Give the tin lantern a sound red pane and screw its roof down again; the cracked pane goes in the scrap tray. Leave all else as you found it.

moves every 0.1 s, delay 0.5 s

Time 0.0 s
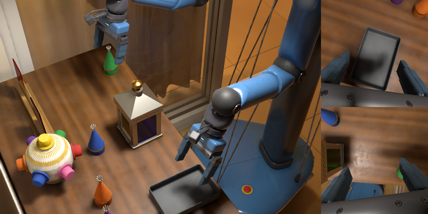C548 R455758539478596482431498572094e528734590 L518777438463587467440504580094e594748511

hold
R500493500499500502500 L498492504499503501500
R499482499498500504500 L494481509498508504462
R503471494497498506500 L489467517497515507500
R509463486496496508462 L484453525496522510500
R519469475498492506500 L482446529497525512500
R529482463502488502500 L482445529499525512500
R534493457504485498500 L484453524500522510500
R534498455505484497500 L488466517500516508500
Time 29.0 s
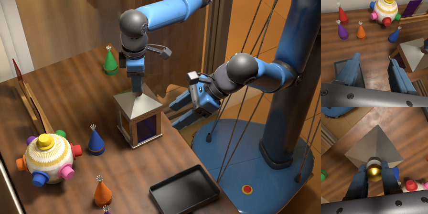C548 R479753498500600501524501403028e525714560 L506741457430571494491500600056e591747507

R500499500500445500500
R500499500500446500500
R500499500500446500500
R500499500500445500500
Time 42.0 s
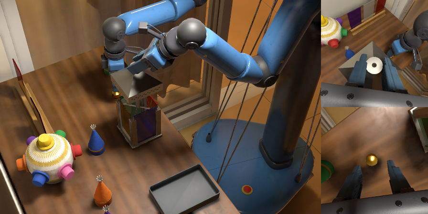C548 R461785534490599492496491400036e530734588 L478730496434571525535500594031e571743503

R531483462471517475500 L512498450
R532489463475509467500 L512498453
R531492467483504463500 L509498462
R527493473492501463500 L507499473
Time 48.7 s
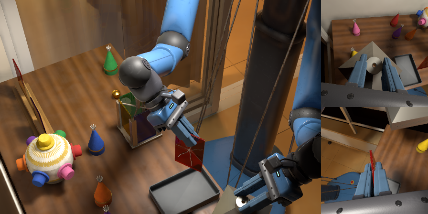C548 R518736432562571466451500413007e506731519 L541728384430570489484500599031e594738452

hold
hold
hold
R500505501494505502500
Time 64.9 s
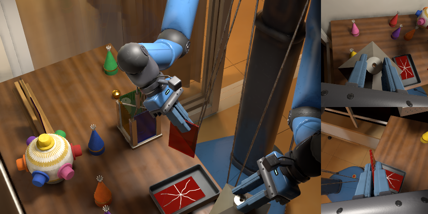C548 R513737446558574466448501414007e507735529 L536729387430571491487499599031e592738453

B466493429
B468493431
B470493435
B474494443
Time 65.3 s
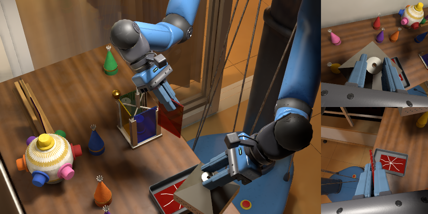C548 R503737470551574456434500424007e512735552 L516728407429571503504500600031e582738462

B479495454
B485496467
B492497481
R499501497501500500500
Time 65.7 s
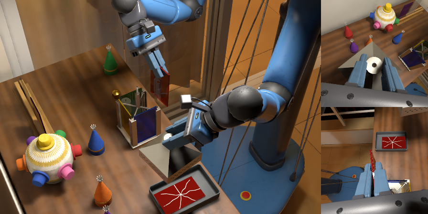C548 R498737499541574446420500440007e523735577 L497728435431571518525500597031e573738475

hold
hold
R500499500
hold
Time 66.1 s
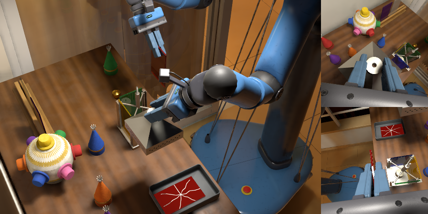C548 R497736515534574442414500449007e530736589 L490728452434570525535500594031e569738482

hold
hold
hold
hold
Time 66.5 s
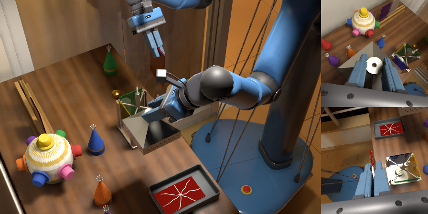C548 R496737513535574443414501449007e530735589 L489729450434571525535500594031e569738482

R489501498
R481501497
R485503492499500500500
R492506486
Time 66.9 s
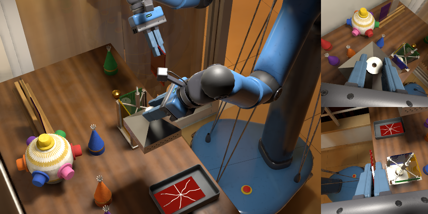C548 R497737514535574442414500449007e530735589 L490728451434570525535500594031e569738482

R498506485
R500504488
R501504490
R502504491
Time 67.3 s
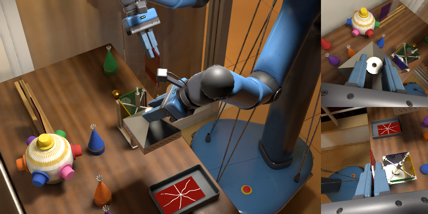C548 R491738512535574442414500449007e527733587 L489728451434571525535500594031e569738482

R501503491
R501503491
R501504491
R501503491
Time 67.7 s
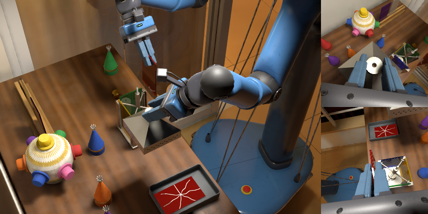C548 R491741505535574442414500449007e526732585 L489728451434570525535500594031e569738482

R501501495
hold
hold
hold
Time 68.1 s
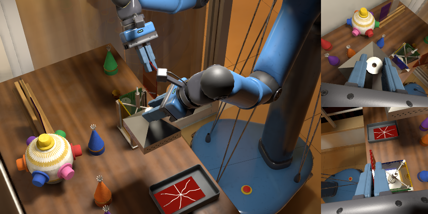C548 R491743501535574442414500449007e526731583 L489728451434571525535500594031e569738482

hold
R500502501
R500504501
R500505501
R500505501
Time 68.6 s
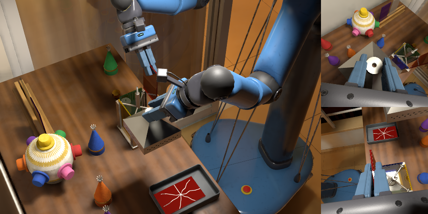C548 R491743500535574442414500449007e526731583 L489728451434571525535500594031e569738482

R501504501
R501502501
R500501501499501499500
R500500501498501499500
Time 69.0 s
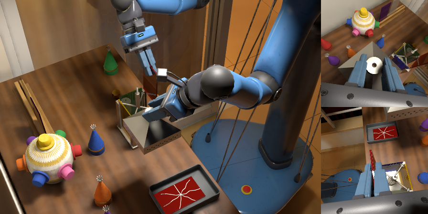C548 R491744501535574442414500449007e527731583 L489728451434571525535500594031e569738482

R500500502498500499500
R499500502498500499500
R500500502498500499500
R502500502
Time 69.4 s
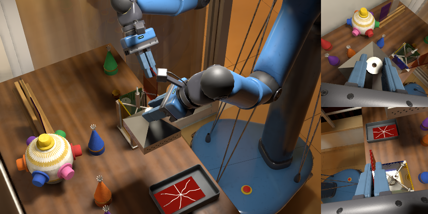C548 R491746501535573442414500449007e527732584 L489728451434571525535500594031e569738482

R502501502
R501502501
R500503500
R500503500
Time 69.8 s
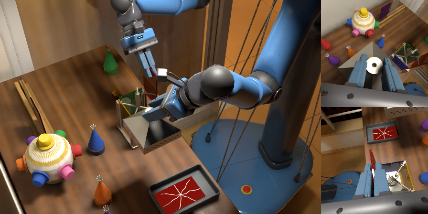C548 R491746502536571439414500449007e528733585 L489728451434571525535500594031e569738482

hold
hold
hold
R500511500
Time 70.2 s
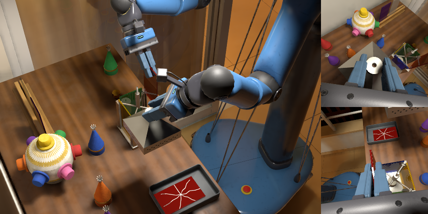C548 R491747502536570439414500449007e528733586 L489728451434571525535500594031e569738482

R500524500
R500530501
R500532501
R500532500
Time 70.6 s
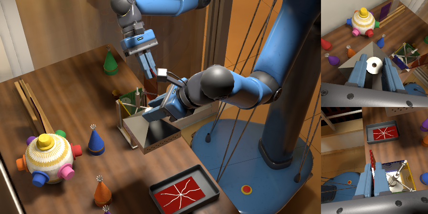C548 R491748502536571439414500449007e528733586 L489728451434571525535500594031e569738482

R500532500
R500529501
R500526501
R500518501
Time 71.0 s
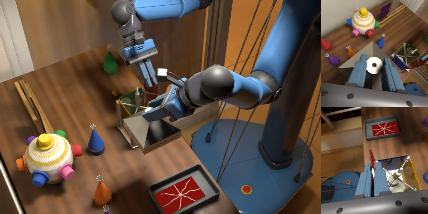C548 R491760502536570439414500449007e530735587 L489728451434571525535500594031e569738482

R500510501
R500504501
hold
hold
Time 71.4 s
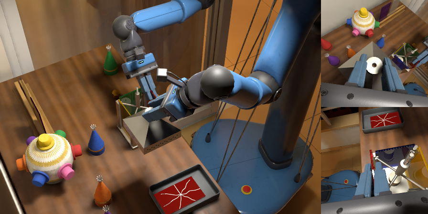C548 R491774502536570439414500449007e531736588 L489728451434571525535500594031e569738482

R500500501500500500510
R500500501500500500508
hold
hold
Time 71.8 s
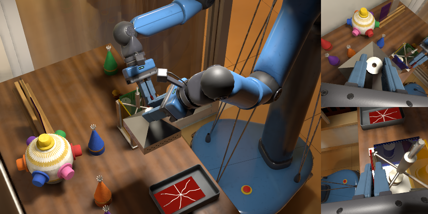C548 R491777502536571439414500449007e532736588 L489728451434570525535500594031e569738482

R500497500
R500488500
R501478500
R501471500
R500469502500499500538
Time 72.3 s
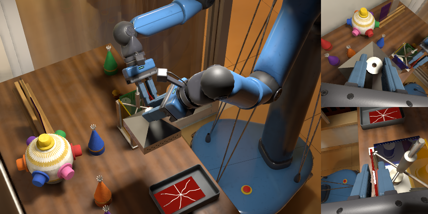C548 R491777502536571439414500449015e532736589 L489728451434571525535500594031e569738482

R496476516499498502500
R491485531498496506500
R487493531495489519500
R484498524492480533500
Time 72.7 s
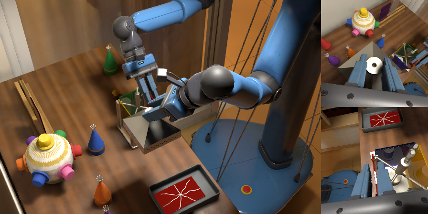C548 R491767502536571439414500449015e531736588 L489728451434570525535500594031e569738482

R484502516492476539500
R484503511494475540500
R484504509498473539500
R485504509501472539500 L500500502
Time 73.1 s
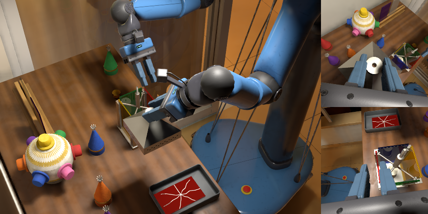C548 R486761513528574439423479440044e532738593 L489728451434571525535500594031e569738482

R485505510505471537500 L497500514
R485505510509469536500 L493500528
R486505510511467532500 L490500541
R486505511514465529500 L488501549
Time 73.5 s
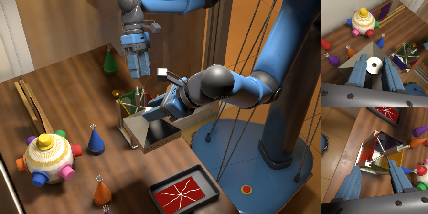C548 R480762518508579439469444423053e537740597 L490728451434570525535500594031e569738482

R486505511516463526500 L487501552
R487506511517462524500 L488501552
R488507510517461522500 L488502551
R489509510517460519500 L488501549
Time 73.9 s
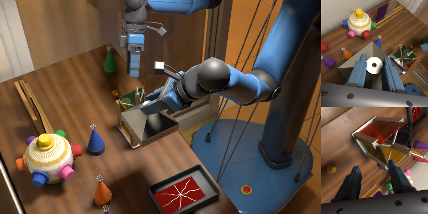C548 R473764522491585448537455419053e539741597 L487729462434571525535500594031e569740488

R489509510517459517500 L490500541
R490510510518458515500 L494501531
R491512509518457513500 L497500516
R492513508517456511500 L499499505
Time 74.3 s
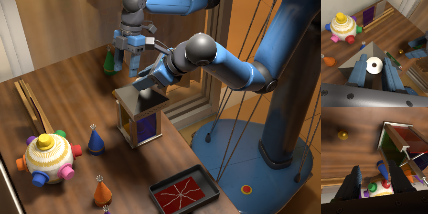C548 R467768527483592464590500457053e537740594 L480730487434571525535500594031e570743499

R493514508516456509500
R494516507515456506500
R495518507514455503500
R496519507514454501500
